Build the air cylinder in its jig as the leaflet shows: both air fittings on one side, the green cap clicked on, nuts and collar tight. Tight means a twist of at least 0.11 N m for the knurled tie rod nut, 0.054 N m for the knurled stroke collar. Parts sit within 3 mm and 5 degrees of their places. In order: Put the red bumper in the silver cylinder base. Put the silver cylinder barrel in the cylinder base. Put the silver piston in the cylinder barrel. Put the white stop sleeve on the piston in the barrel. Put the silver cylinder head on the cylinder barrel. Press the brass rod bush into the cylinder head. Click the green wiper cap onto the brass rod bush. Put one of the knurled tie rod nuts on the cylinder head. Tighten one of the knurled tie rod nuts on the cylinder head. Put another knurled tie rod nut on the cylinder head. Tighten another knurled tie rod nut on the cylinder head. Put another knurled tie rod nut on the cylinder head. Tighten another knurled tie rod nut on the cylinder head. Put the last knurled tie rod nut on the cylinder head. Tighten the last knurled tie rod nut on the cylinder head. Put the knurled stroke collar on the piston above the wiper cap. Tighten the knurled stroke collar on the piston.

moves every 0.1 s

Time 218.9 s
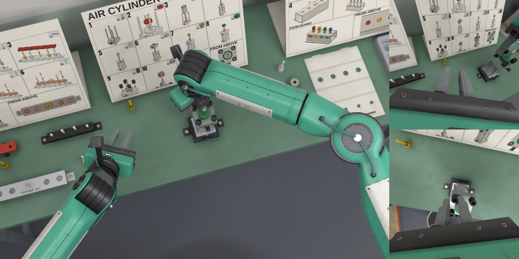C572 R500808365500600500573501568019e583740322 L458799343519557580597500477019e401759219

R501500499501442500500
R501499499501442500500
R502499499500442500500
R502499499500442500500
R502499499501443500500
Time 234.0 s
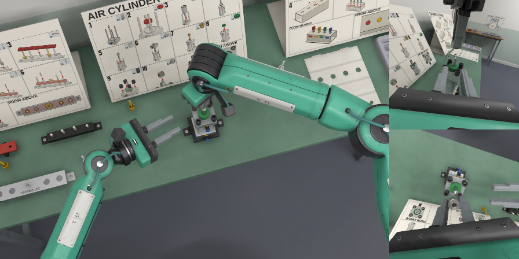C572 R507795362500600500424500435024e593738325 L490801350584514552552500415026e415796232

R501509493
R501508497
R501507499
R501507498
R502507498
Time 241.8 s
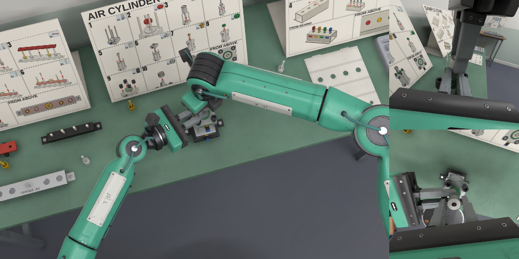C572 R507802361500600500568500574032e592734324 L509807361584514552553500415011e425800246

R501499499501442500500e498506501
R501499499500442500500
R502498499500442500500
R502499500500442500500
R501499500500442500500
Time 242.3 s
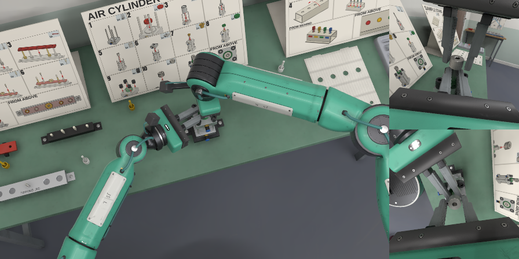C572 R507801361500600500468500595032e593737324 L509807361584514552553500415011e425800246

R501499499500442500500
R501499499501443500500
R501498499500443501500
R501499499500442500500e498503499
R501499499500442500500
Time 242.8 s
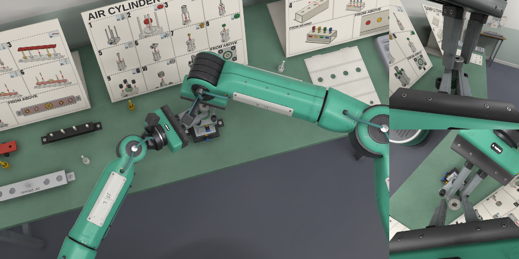C572 R507801361500600500402500517032e594740325 L509807361584514552553500415011e425800246

R501499499500442500500
R502499500500445500500
R502499499501458500500
R501499499501472500468
R501499499500486500500
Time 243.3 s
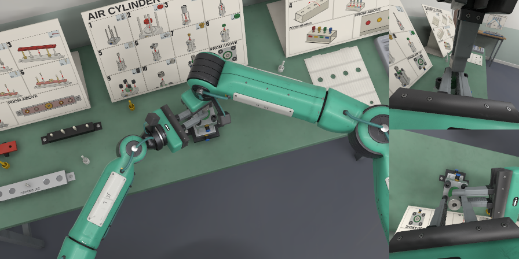C572 R507801361500600500422500437024e594742325 L509807361584514552553500415011e425800246

hold
R501499499
R501499499500505500500
R501499499500525500500
R501499499500547500500
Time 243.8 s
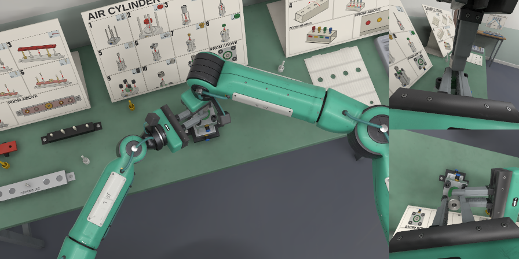C572 R507801361500600500416500446024e594742325 L509807361584514552553500415011e425800246

R501499499500558500500
R501499499500560501500
R502499499500560501500e498494499
R502499500500560500500
R502499500500560500500
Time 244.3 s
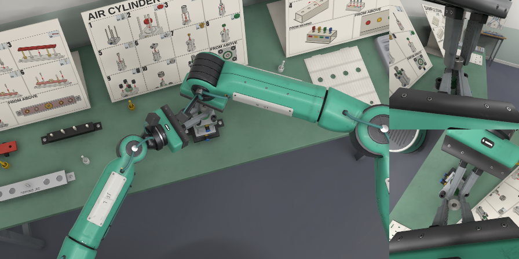C572 R507801361500600500414500551024e593739325 L509807361584514552553500415011e425800247

R502500499500560500500
R502500499500560500500
R502500499500560500500
R502500499499560500500
R502500499499560500500e495493497
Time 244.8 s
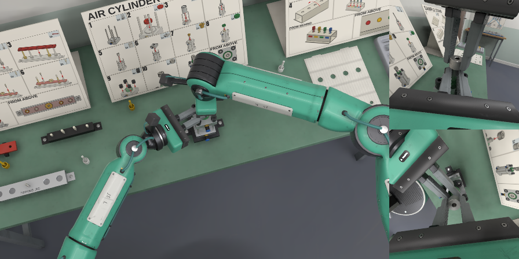C572 R507801361500600500507500600024e593737324 L509807361584514552553500415011e425800247

R502500499499560500500
R502500498500561500500
R502500498499561499500
R502500498499560500500
R501500498499560500500
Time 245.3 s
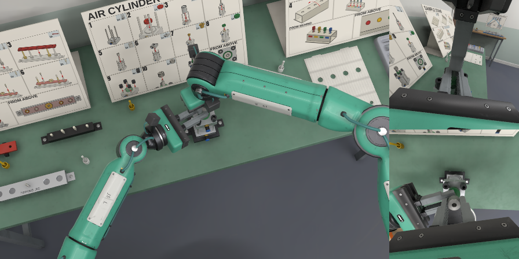C572 R507802361500600500593500537024e592732323 L509807361584514552552500415011e425800247

R501500498499560500500
R501500498499560500500
R501500498499560500500
R501501498499561500500
R501501498499560500500e491492495
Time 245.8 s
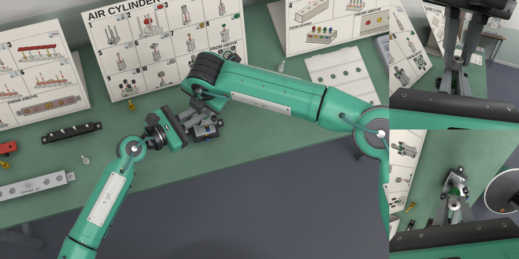C572 R507802361500600500574500433024e591728322 L509807361584514552553500415011e425800246

R501501498499560500500
R501501498499557500500
R501501499500543499500
R501501499500528500500
R501501499499514500500
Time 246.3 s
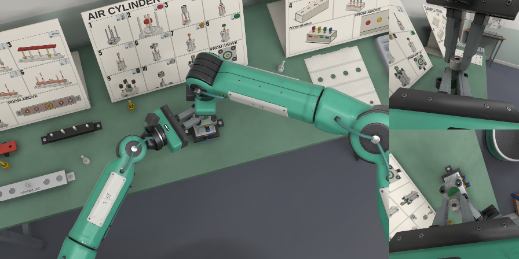C572 R507802361500600501495501400024e588723319 L509807361584514552553500415011e425800246

hold
hold
R501501498500500500500
hold
hold
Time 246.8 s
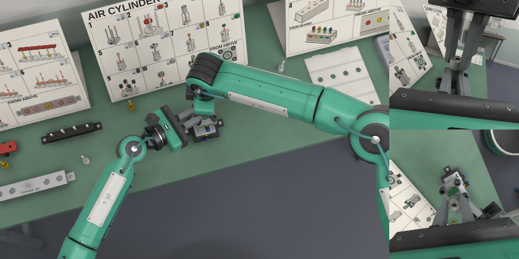C572 R507802361500600500490500400024e588723319 L509807361584514552553500415011e425800246

R501501499500499500510
R501501499500499500508
hold
hold
R502498499500497500500
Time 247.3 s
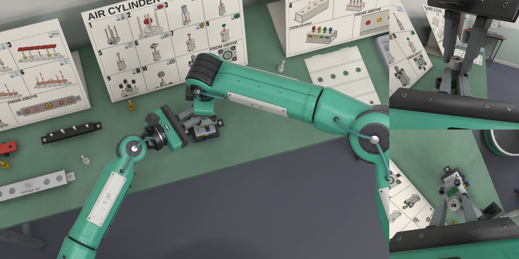C572 R507802361500600500491500400032e588723319 L509807361584514552553500415011e425800246

R502498499500487500500
R501499499500474500500
R501499499500460500500
R502499500500449500500
R502499500500444500500
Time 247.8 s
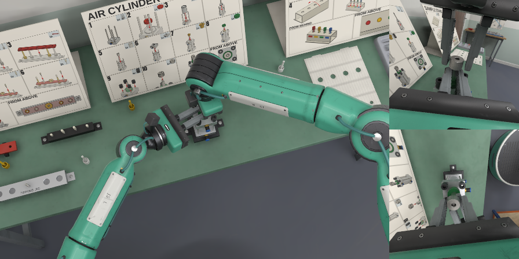C572 R507802361500600500546500411032e589726320 L509807361584514552553500415011e425800246

R501499499500443500500
R501499499500442500500
R501499499500442501500
R502499499500442501500
R502499499501443500500
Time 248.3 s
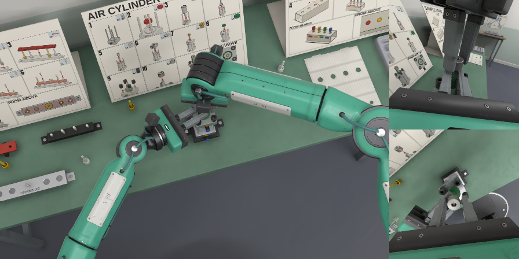C572 R507802361500600499600500498032e591732323 L509807361584514552553500415011e425800246

R501499499501443500500e498506501
R501499499500442500500
R501499499500442500500
R501500499500442500500
R501499499501443501500
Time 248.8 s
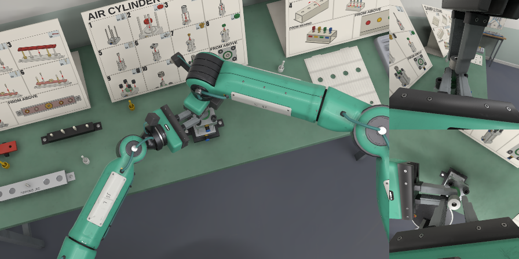C572 R507802361501600500550500587032e592735324 L509807361584514552553500415011e425800246

R501499499500443501500
R502499500500443500500
R502499500501442500500
R502499499501442500500
R501499499500442500500e497505500
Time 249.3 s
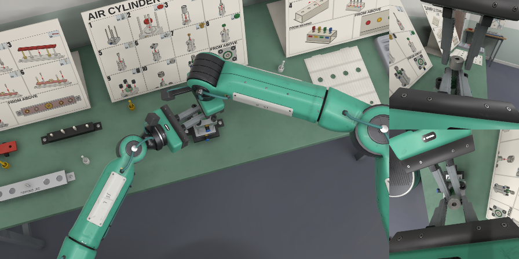C572 R507802361500600500448500586032e593739325 L509807361584514552553500415011e425800246

R501499499500442500500
R501498499500443500500
R501499499500443500500
R501499499501443500500
R501499499501442500500
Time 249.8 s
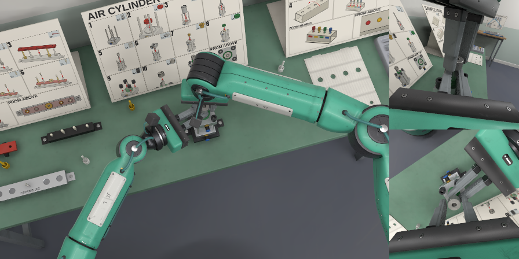C572 R507802361500600500400500496032e594741325 L509807361584514552553500415011e425800246

R502499499500444500500
R501499499500457500500
R501499499500473500468
R501499499500487500500
hold
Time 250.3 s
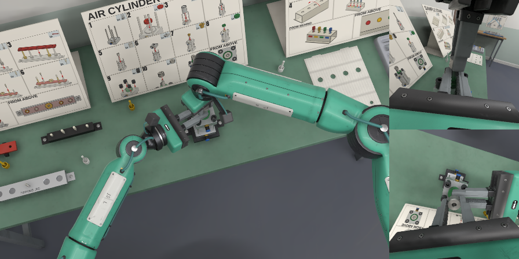C572 R507802361500600500424500435024e594743326 L509807361584514552553500415011e425800246

hold
R502499499500504500500
R502499499500525500500
R502499499500547500500e496497499
R501500499500558500500
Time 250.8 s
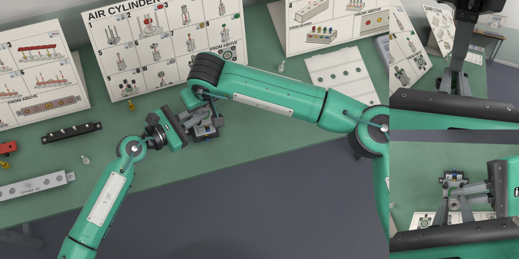C572 R507802361500600500406500465024e594742325 L509807361584514552553500415011e425800246

R501500499500560500500
R502500499500560500500
R502500499499560500500e496495498
R502500499499560500500
R502500499499560500500
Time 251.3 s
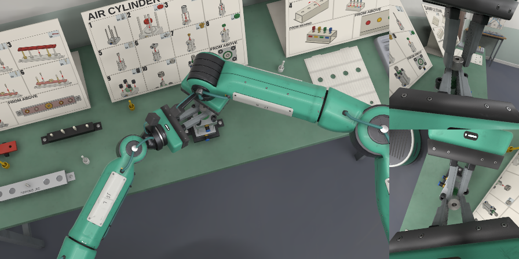C572 R507802361500600500427500568024e593739325 L509807361584514552553500415011e425800247

R502500499499560500500
R502500499499560500500
R502500499499561500500
R502500499499561500500
R502500499499560500500
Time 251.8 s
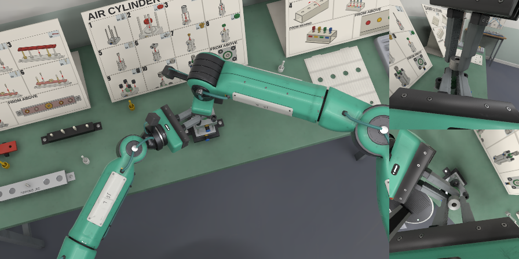C572 R507802361500600501530500595024e593736324 L509807361584514552553500415011e425800247

R502500499499560500500e495493497
R502500498499560500500
R502500498499560500500
R501501498499560500500
R501501498499560500500
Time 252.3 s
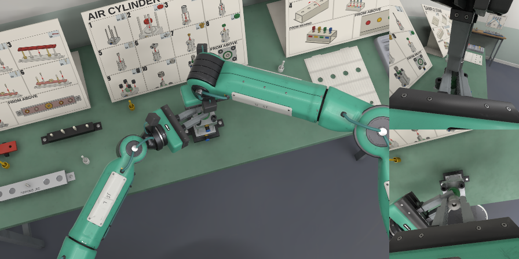C572 R507802361500600501599500515024e592732323 L509807361584514552552500415011e425800247

R501501498499560500500
R501501498499560500500
R501501498499560500500
R501501498499561500500e494493495
R501501499499560500500
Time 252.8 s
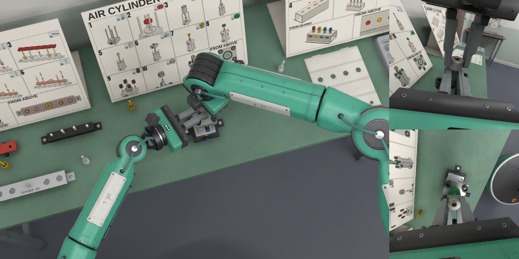C572 R507802361500600500557500418024e590727321 L509807361584514552553500415011e425800246

R501501499499557500500
R501501499500544500500
R501501498500528500500
R501501499500513500500
R501501499500504500500
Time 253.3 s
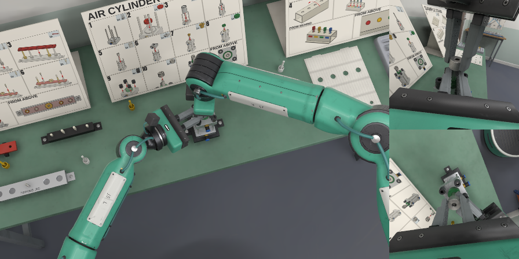C572 R507802361500600500492500400024e588724319 L509807361584514552553500415011e425800246

hold
hold
R501501499500500501510
R501501499500500501508
R501501499500499500500
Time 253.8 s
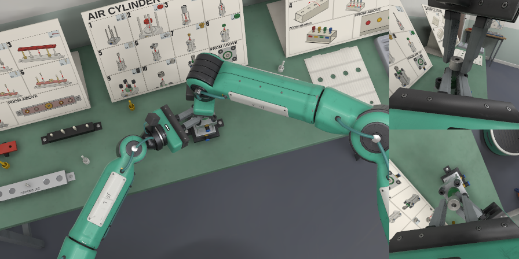C572 R507802361500600500491500400032e588724320 L509807361584514552553500415011e425800247

hold
R501498499500493500500
R502498499500481500500
R502499499500466500500
R502499499500453500500
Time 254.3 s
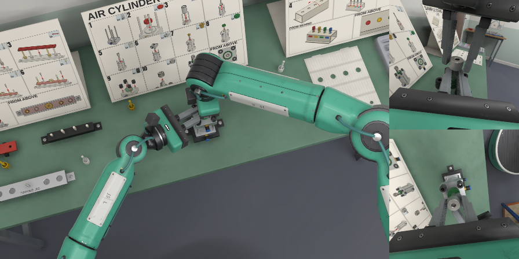C572 R507802361500600500528500404032e589726320 L509807361584514552553500415011e425800246

R501499499500446500500
R501499499500443500500
R501499499500442500500
R501499500501443501500e500508503
R502500500501443501500
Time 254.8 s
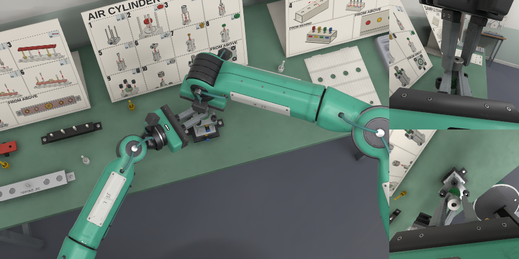C572 R507802361500600500597500476032e591730322 L509807361584514552553500415011e425800246

R502499499500442500500
R501499499500442500500
R501499499500442500500
R501499499501443500500
R501498499501442500500
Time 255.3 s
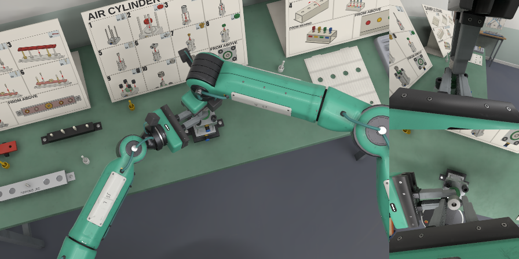C572 R507802361500600500567500574032e592734324 L509807361584514552553500415011e425800246

R501499499500443500500
R502499499500443500500
R502499499500442500500e498507501
R501499499500442500500
R501499499500442500500
